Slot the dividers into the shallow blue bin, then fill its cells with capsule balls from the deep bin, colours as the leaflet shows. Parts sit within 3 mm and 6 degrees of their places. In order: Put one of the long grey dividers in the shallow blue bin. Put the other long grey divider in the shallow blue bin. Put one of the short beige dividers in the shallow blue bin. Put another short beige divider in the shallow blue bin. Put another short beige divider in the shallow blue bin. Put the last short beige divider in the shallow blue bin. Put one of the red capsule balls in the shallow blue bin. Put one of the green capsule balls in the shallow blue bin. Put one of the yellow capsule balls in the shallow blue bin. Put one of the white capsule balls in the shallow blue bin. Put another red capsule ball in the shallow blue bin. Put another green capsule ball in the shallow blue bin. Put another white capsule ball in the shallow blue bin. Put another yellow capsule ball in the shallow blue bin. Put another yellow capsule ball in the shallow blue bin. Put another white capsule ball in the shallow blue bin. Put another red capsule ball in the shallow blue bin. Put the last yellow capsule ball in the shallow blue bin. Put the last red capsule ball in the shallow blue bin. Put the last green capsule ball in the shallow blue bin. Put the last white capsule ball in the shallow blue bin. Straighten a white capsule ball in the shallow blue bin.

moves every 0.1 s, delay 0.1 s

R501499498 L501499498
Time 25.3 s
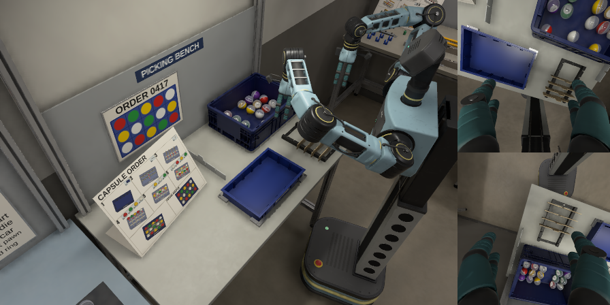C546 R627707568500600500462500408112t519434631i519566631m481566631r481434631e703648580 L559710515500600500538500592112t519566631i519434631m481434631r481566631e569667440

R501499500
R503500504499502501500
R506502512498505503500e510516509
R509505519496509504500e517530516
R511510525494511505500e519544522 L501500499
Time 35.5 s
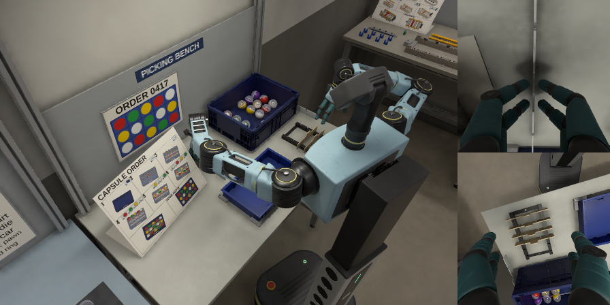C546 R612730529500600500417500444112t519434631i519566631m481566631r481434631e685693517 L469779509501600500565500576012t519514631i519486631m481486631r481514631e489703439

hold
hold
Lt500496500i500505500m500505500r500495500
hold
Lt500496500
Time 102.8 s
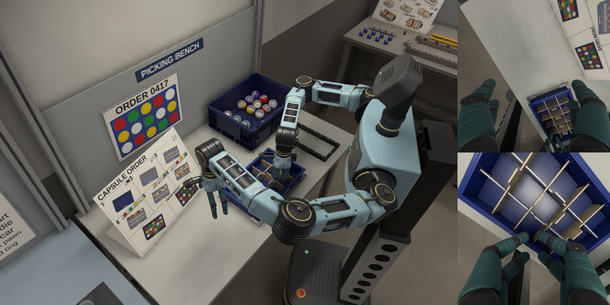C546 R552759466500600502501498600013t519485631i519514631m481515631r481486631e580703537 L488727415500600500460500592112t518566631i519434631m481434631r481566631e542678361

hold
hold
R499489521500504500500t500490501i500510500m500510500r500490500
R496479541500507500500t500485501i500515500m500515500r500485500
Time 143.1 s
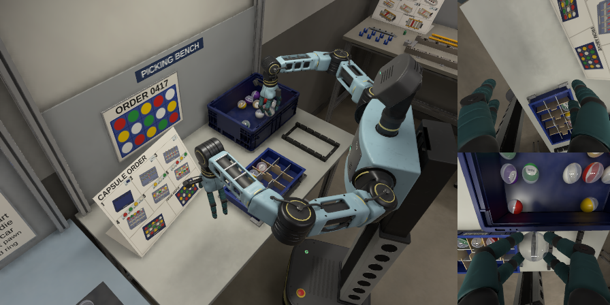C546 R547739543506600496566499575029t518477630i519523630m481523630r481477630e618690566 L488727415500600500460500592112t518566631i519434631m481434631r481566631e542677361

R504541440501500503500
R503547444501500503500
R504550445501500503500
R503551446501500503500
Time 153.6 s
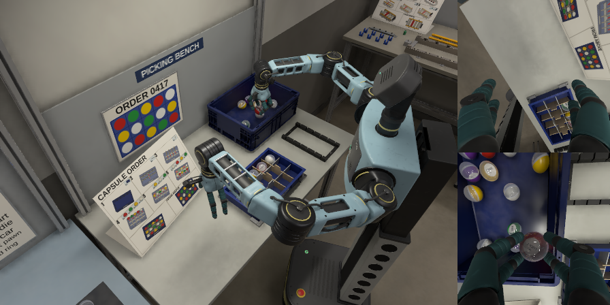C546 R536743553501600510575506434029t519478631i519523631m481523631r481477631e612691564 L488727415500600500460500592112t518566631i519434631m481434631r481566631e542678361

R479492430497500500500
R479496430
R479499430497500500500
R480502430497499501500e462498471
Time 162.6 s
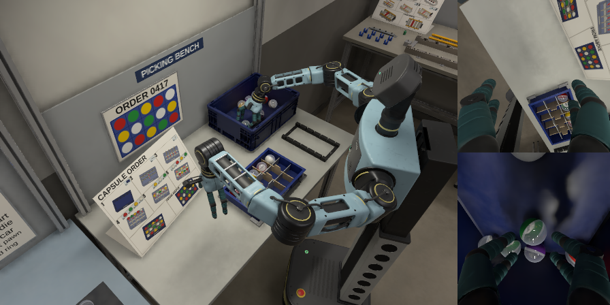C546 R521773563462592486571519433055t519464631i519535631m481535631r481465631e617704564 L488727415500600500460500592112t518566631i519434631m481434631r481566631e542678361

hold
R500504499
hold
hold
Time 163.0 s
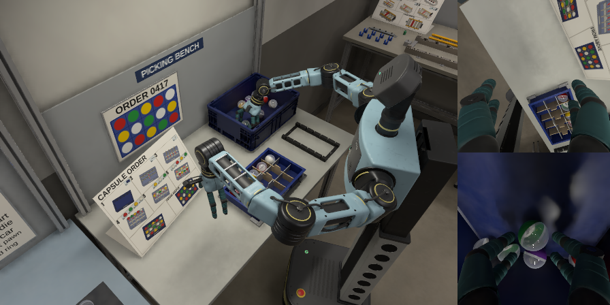C546 R520776563462591486571520433055t519464631i519535631m481536631r481464631e615705564 L488727415500600500460500592112t518566631i519434631m481434631r481566631e542678361

hold
hold
Rt500505500i500495500m500495500r500505500
hold
Rt500505500i500495500m500495500r500505500
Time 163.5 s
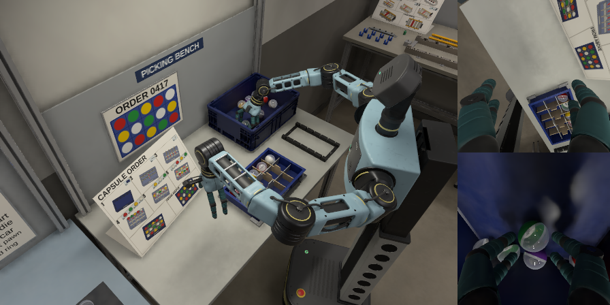C546 R520776563462591487571520433051t519467631i519534631m481534631r481466631e615705564 L488727415500600500460500592112t519566631i519434631m481434631r481566631e542678361

Rt500504499i500494499m500494499r500506499
Rt500513497i500480495m500480495r500520495
Rt500520494i500469490m500470490r500530490
R503487499t500517496i500474492m500478493r500522493
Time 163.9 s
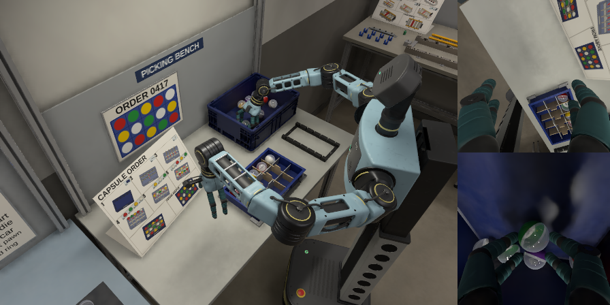C546 R520776563462591487571520433043t519471630i519529631m481521629r481479629e615705564 L488727415500600500460500592112t519566631i519434631m481434631r481566631e542678361

R507465499t500511498i500482495m500496499r500504499
R511448491501498500500t500507499i500487497m500510504r500490504
R512442475503494498500t500505499i500491498m500514505r500486505
R512444460504490496500t500504500i500494499m500513504r500487504
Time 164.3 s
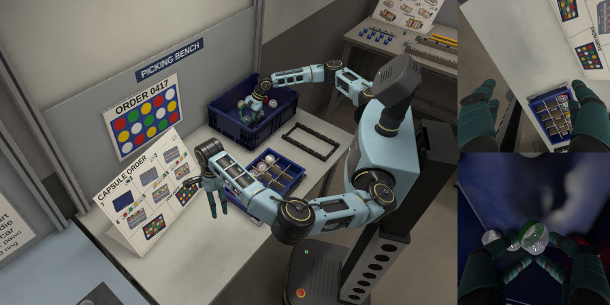C546 R522766562462591487572520433043t519471630i519529631m481513627r481487627e618702565 L488727415500600500460500592112t518566631i519434631m481434631r481566631e542678361

R511446451504488494500t500502500i500496500m500511503r500489503
R510448447504487494500i500497500m500508502r500492502
R510449446504487494500t500501500i500498500m500506501r500494501
R510452443505486494500m500504501r500496501
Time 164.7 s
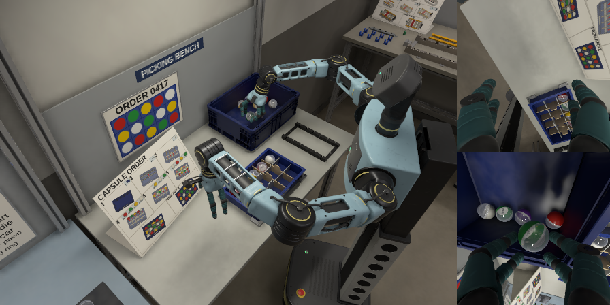C546 R525748547468594487580519444045t519470631i519531631m481525630r481475630e619697566 L488727415500600500460500592112t519566631i519434631m481434631r481566631e542678361

R512457440505486493500i500498500m500503500r500497500
R513466435505485493500t500501500i500499500m500503500r500497500e471485489
R513477431506484493500e468486487
R514489429506482492500i500498500m500501500r500499500
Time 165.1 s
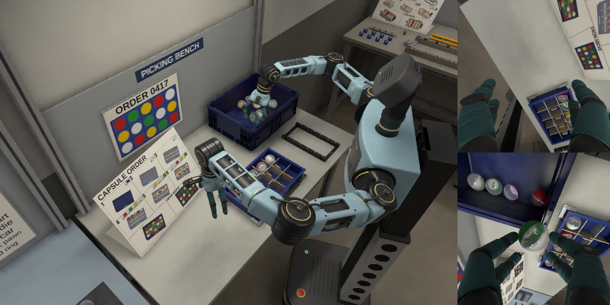C546 R529735528476596488589517458045t519469631i519531631m481529631r481471631e613693564 L488727415500600500460500592112t518566631i519434631m481434631r481566631e542678361

R514500428507482492500t500504499i500493498m500496499r500504499
R514513430506482492500t500507499i500489498m500491498r500509498
R514525434505484493500i500489498m500491498r500509498
R513536439504486494500t500507499m500494499r500506499
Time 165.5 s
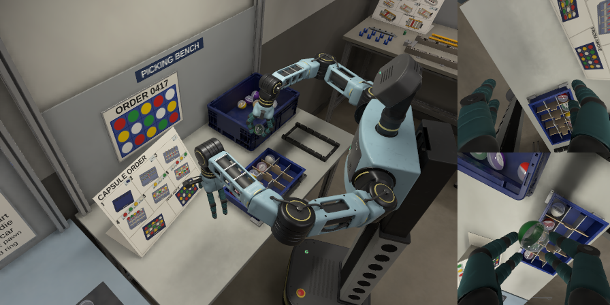C546 R533736505487599492597511477043t519470631i519530631m481524630r481476630e601690558 L488727415500600500460500592112t518566631i519434631m481434631r481566631e542677361

R512545444504487495500t500505499i500492499m500499500r500500501
R511550447504488495500t500504499i500494499m500503501r500497501
R511552449504488495500t500503500i500495499m500505501r500496501
R511552450504488495500t500502500i500496500m500505501r500496501
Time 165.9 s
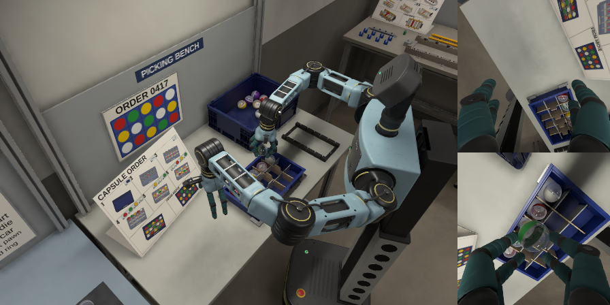C546 R536751487494600496600506492044t519470631i519530631m481522630r481477630e590694550 L488727415500600500460500592112t518566631i519434631m481434631r481566631e542677361

R511552450504488496500m500504501r500496501
R510544459503490497500i500497500
R507528474t500502500
R504513488m500502500r500498500
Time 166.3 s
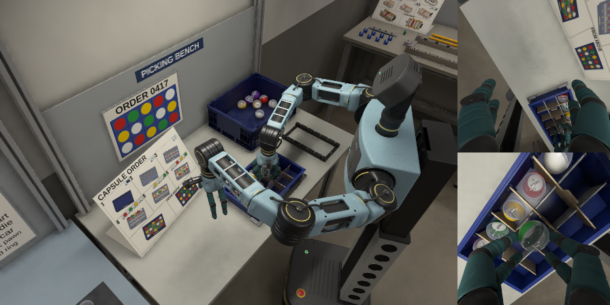C546 R539767472500600500600500505045t519470631i519531631m481526631r481473631e580701538 L488727415500600500460500592112t518566631i519434631m481434631r481566631e542677361

hold
Ri500497499
hold
hold
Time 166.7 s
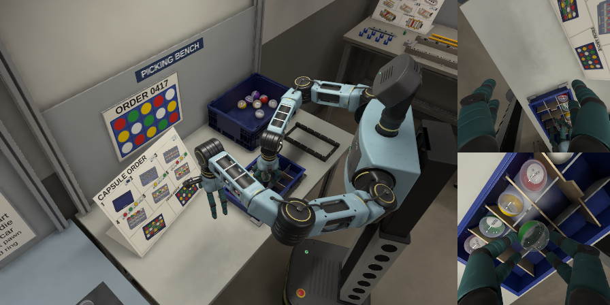C546 R540768470500600500600500506045t519470631i519531631m481528631r481472631e579703535 L488727415500600500460500592112t518566631i519434631m481434631r481566631e542677361

Ri500498500
R501499502
Rt500501500
R502500502
hold
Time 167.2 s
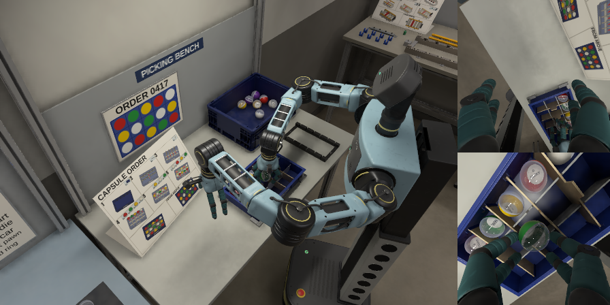C546 R540768470500600500600500506045t519470631i519531631m481528631r481472631e579703535 L488727415500600500460500592112t518566631i519434631m481434631r481566631e542677361

hold
hold
R501509501
R500518501
R500521501
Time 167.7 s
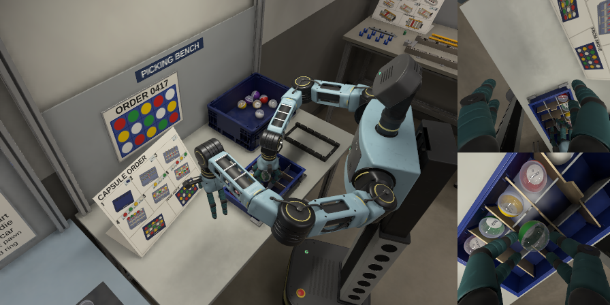C546 R540769471500600500600500506045t519470631i519531631m481528631r481472631e579703536 L488727415500600500460500592112t518566631i519434631m481434631r481566631e542677361

R501518501
hold
hold
hold
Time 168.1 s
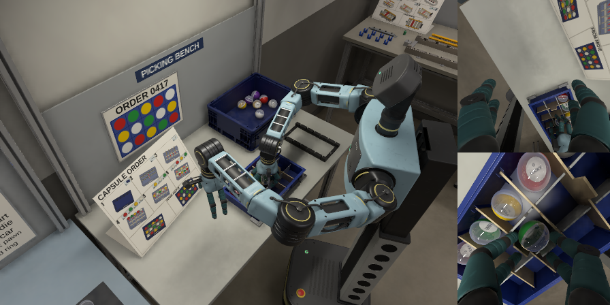C546 R540775471500600500600500506045t519470631i519531631m481528631r481472631e579706535 L488727415500600500460500592112t518566631i519434631m481434631r481566631e542677361

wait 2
Ri500499500
Rt500499500i500501500m500501500r500499500
Rt500496500i500503500m500504500r500496500
R501500500t500495500i500505500m500505500r500495500
Ri500503500m500505500r500495500
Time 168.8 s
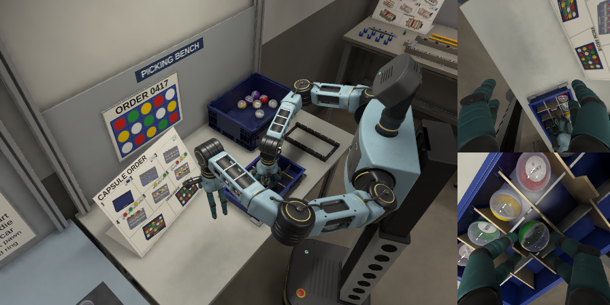C546 R540776471500600500600500506048t519468631i519532631m481529631r481471631e580706535 L488727415500600500460500592112t518566631i519434631m481434631r481566631e542677361

Rr500496500
hold
R501496501
R501477502e499487503
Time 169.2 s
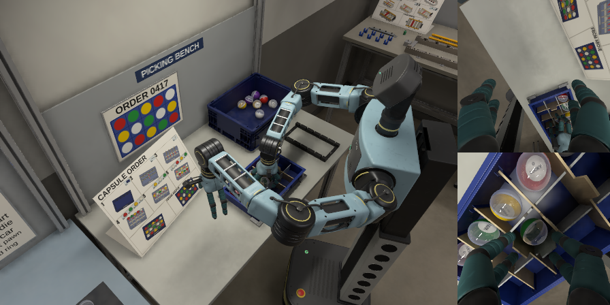C546 R540776471500600500600500506054t519465631i519535631m481533631r481466631e579706535 L488727415500600500460500592112t518566631i519434631m481434631r481566631e542677361

R501456506e500477507
R501448523500504500500
R502452541500508499500m500501501
R502460558500511499500
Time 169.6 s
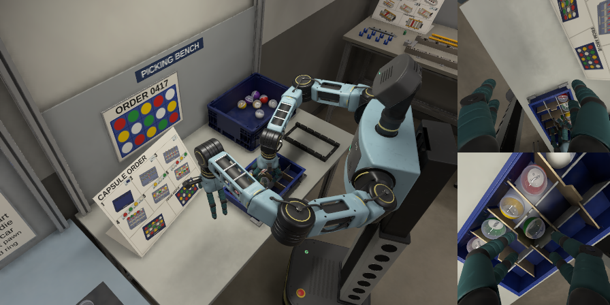C546 R539766473499600500600501505054t519465631i519535631m481534631r481466631e580701537 L488727415500600500460500592112t518566631i519434631m481434631r481566631e542677361

R502464565500512499500
R502466568500513499500
R502468569500513500500
R502471570500513500500
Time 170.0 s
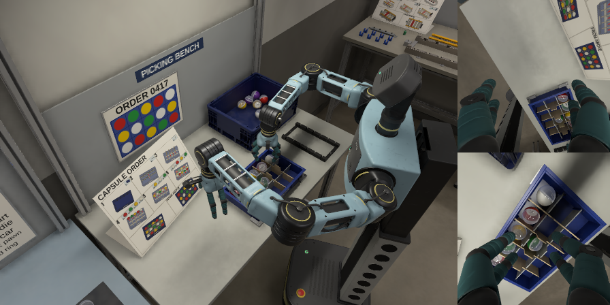C546 R540753492500600500600500492054t519465631i519535631m481535631r481465631e590695550 L488727415500600500460500592112t518566631i519434631m481434631r481566631e542677361

R502476571501513500500
R502482573501514499500
R502489574501514499500
R502494576500515499500
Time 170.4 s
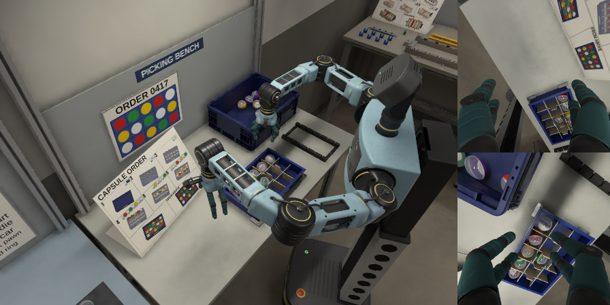C546 R540745514499600500598500478054t519465631i519535631m481535631r481465631e602692559 L488727415500600500460500592112t519566631i519434631m481434631r481566631e542677361

R502497576501515500500
R502499576501515500500e525497510 Le499501502
R503500575501514500500
R503500575501514500500
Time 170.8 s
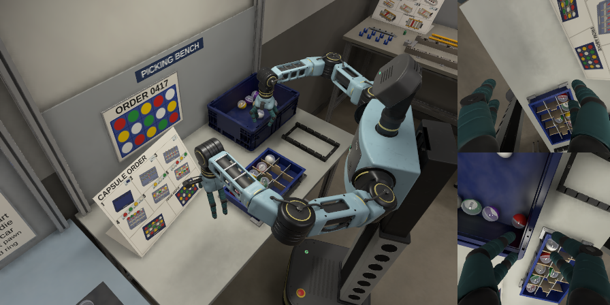C546 R540744538500600499593499462054t519465631i519535631m481535631r481465631e612692564 L488727415500600500460500592112t518566631i519434631m481434631r481566631e542678361

R502500575501514500500
R502505574501515500500
R502513572501515500500
R502528565501513500500
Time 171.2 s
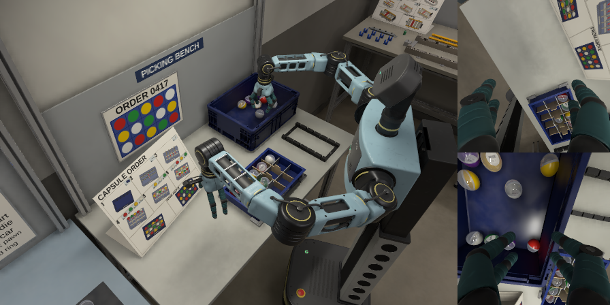C546 R540744562501600499586499448054t519465631i519535631m481535631r481465631e617692565 L488727415500600500460500592112t518566631i519434631m481434631r481566631e542678361

R502542556502511501500
R502554547502508501500
R502557538502507501500
R502544525
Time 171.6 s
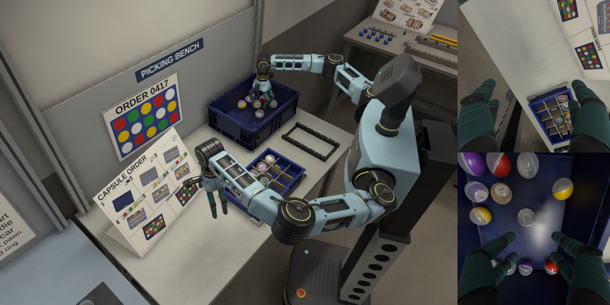C546 R540755582501600499578499437054t519465631i519535631m481535631r481465631e615695565 L488727415500600500460500592112t518566631i519434631m481434631r481566631e542678361

R502525513
hold
hold
hold
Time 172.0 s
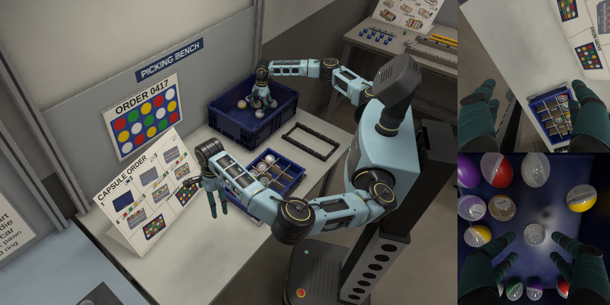C546 R541767588500600499576499434054t519465631i519535631m481535631r481465631e613699564 L488727415500600500460500592112t518566631i519434631m481434631r481566631e542678361

hold
hold
hold
R500499498
hold
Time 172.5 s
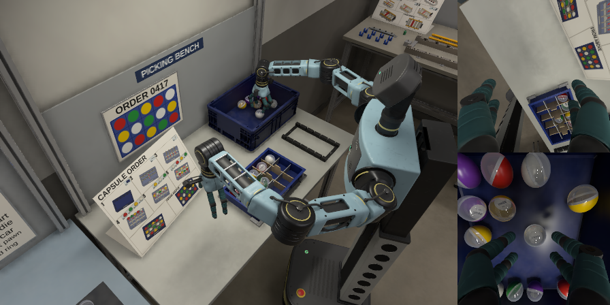C546 R541767588500600500576500434054t519465631i519535631m481535631r481465631e613699564 L488727415500600500460500592112t519566631i519434631m481434631r481566631e542678361

hold
R501499498
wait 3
R502512499500501500500t500505500i500495500m500495500r500505501
R503524499
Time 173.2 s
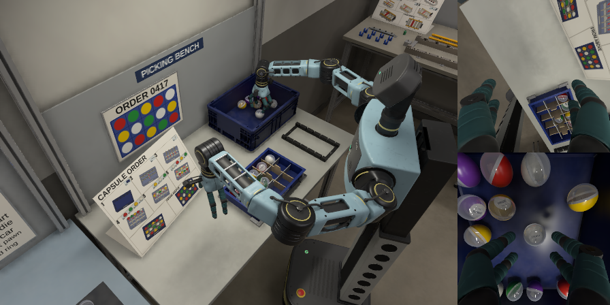C546 R541767588500600500576500434054t519465631i519535631m481535631r481465631e613699564 L488727415500600500460500592112t518566631i519434631m481434631r481566631e542678361

R503530499t500505500i500495500r500505500
R503526499t500508498i500487497m500487497r500513497
R502517499t500501499i500498499m500498499r500502499
Rt500499500i500501500m500501500r500499500
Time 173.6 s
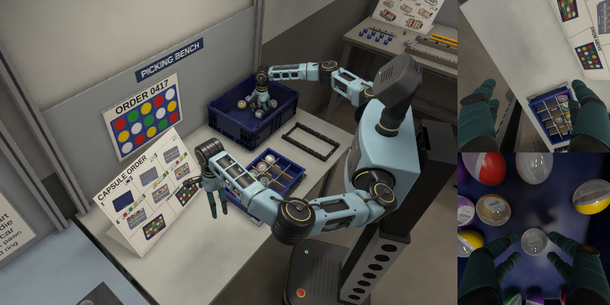C546 R541775588500600500575500434041t519471631i519528631m481529631r481472631e612702563 L488727415500600500460500592112t518566631i519434631m481434631r481566631e542678361

hold
Rt500499501
hold
hold
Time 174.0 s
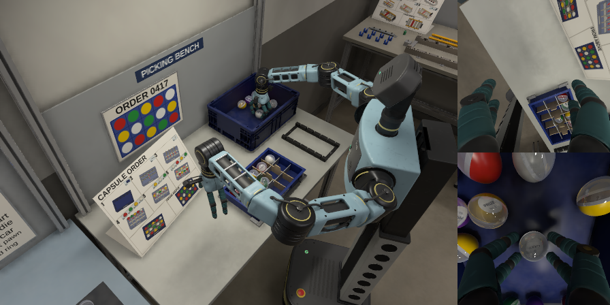C546 R541777588500600500575500434043t519470631i519529631m481529631r481471631e612703563 L488727415500600500460500592112t518566631i519434631m481434631r481566631e542678361

Rt500511500i500489500m500489500r500510500
Rt500503499i500495499m500495499r500505499
Rt500504500i500497500m500496500r500503500
Rt500502499i500498499m500497499r500502499
Rt500507498i500492498m500492498r500508498
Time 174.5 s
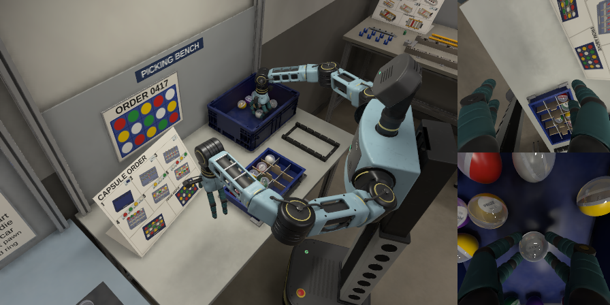C546 R541777588500600500575500434034t519475631i519525631m481525631r481475631e612703563 L488727415500600500460500592112t518566631i519434631m481434631r481566631e542678361

Rt500509498i500487497m500487497r500513497
R501486498t500509498i500486497m500486496r500514497
R500464496
R499448484i500487496
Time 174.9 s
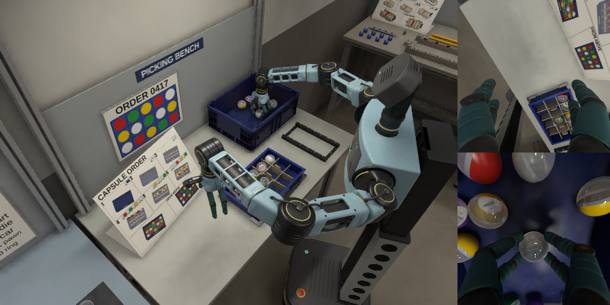C546 R541776588500600500575500434029t519478631i519523631m481523631r481477631e612703563 L488727415500600500460500592112t518566631i519434631m481434631r481566631e542678361

R498445466e508479506
R496450449r500512496
R495455439
R495458435
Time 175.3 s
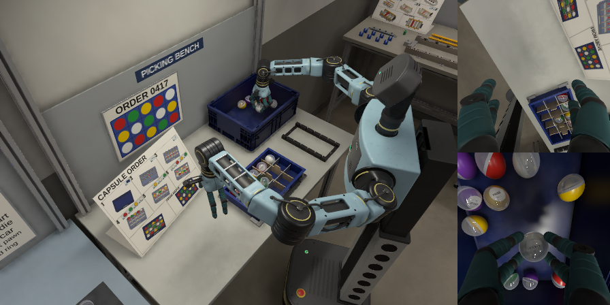C546 R540761580499600500575501434029t519478631i519523631m481523631r481477631e616696565 L488727415500600500460500592112t518566631i519434631m481434631r481566631e542678361

R495459434
R495460433
R495463432
R494468429
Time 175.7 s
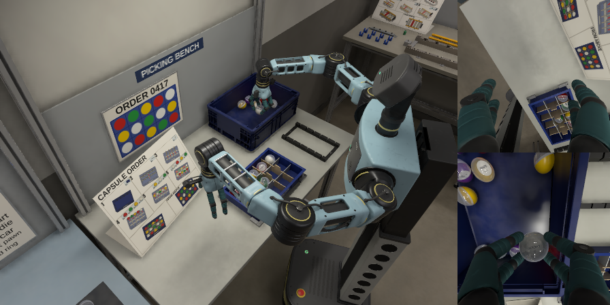C546 R538748559499600501575501434029t519478631i519523631m481523631r481477631e615693565 L488727415500600500460500592112t519566631i519434631m481434631r481566631e542678361

R494476426e474490489
R494484424499500499500
R494492423
R494496422
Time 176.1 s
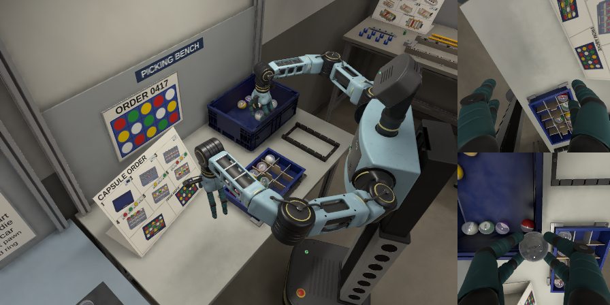C546 R536739537500600501575501434029t519478631i519523631m481523631r481477631e608690562 L488727415500600500460500592112t518566631i519434631m481434631r481566631e542678361

R494499422
R494499422
R494500423
R494500423
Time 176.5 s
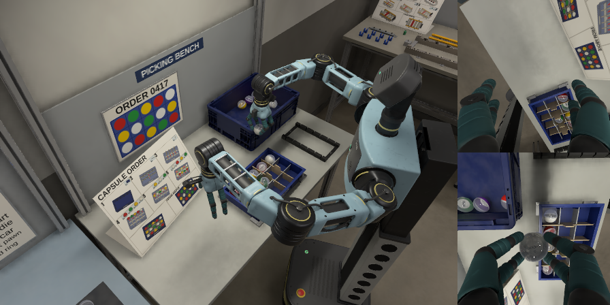C546 R533738512500600501575500434029t519478631i519523631m481523631r481477631e596689555 L488727415500600500460500592112t518566631i519434631m481434631r481566631e542678361

R494501423
R494509426e463500457
R495521430
R496537440
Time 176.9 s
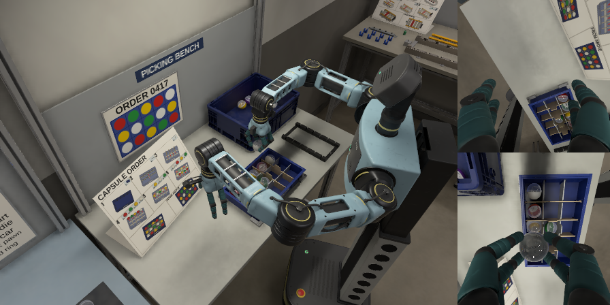C546 R531739487501600501575500434029t519478631i519523631m481523631r481477631e583689543 L488727415500600500460500592112t519566631i519434631m481434631r481566631e542678361

R497552451
R498562461
R499568468
R499558476
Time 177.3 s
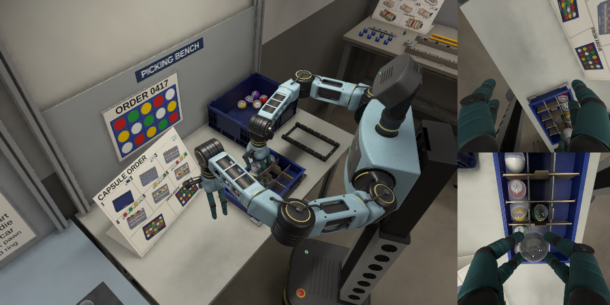C546 R529753470501600501575499434029t519478631i519523631m481523631r481477631e575694530 L488727415500600500460500592112t518566631i519434631m481434631r481566631e542678361

R500538485
hold
hold
hold
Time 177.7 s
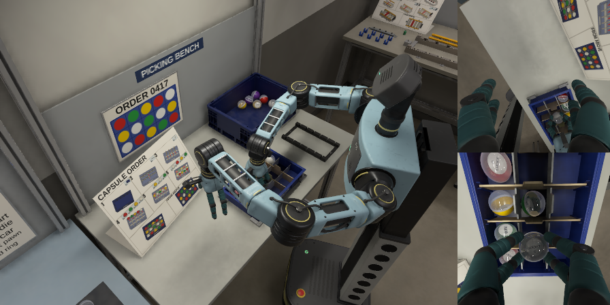C546 R529768463501600500575499434029t519478631i519523631m481523631r481477631e573701524 L487727415500600500460500592112t519566631i519434631m481434631r481566631e542678361

hold
hold
hold
R502500502
hold
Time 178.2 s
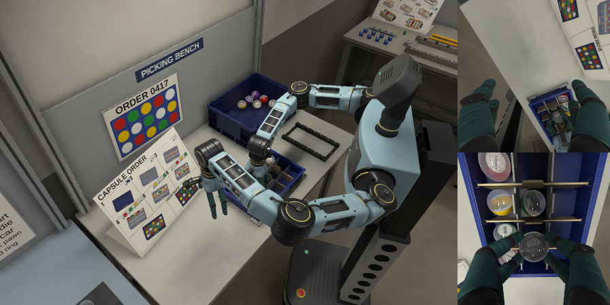C546 R529768463500600500575500434029t519478631i519523631m481523631r481477631e573702524 L488727415500600500460500592112t518566631i519434631m481434631r481566631e542678361

R502500503
hold
hold
hold
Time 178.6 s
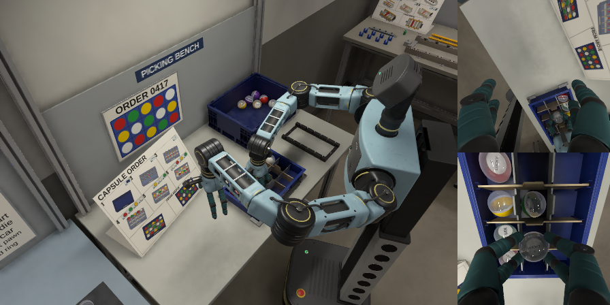C546 R529769464500600500575500434029t519478631i519523631m481523631r481477631e574702525 L488727415500600500460500592112t518566631i519434631m481434631r481566631e542678361

R502509500
R502517500
R502521500
R502517501
R502511501
